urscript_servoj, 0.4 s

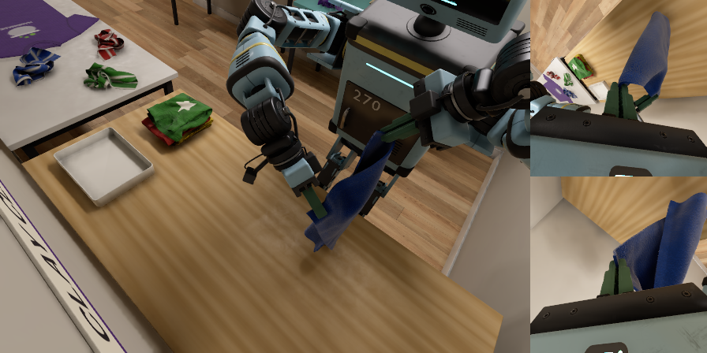R joints 124 10 -112 67 -25 53 -113, 546 88 366, -8 72 -69, -58 -60 -56, 3. L joints 118 40 -63 102 119 -93 -149, 409 107 506, -1 -50 -86, 66 64 -38, 3. Torso joints 484. Base. Camera 874 183 844, -50 -37 -78, -68 72 10
servoj([2.1705, 0.1785, -1.9498, 1.1647, -0.4326, 0.9199, -1.9646]) # right
rq_move(248) # right
servoj([2.0615, 0.6917, -1.1014, 1.7760, 2.0846, -1.6178, -2.5956]) # left
rq_move(248) # left
set_torso([0.484])
set_base([0.000, 0.000, 0.0000])

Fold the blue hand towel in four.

servoj([2.2244, 0.2023, -1.9397, 1.2032, -0.5133, 0.9098, -2.0634]) # right
rq_move(253) # right
servoj([2.0500, 0.6854, -1.0729, 1.8590, 2.0802, -1.5990, -2.6987]) # left
rq_move(242) # left
set_base([0.000, 0.000, 0.0002])
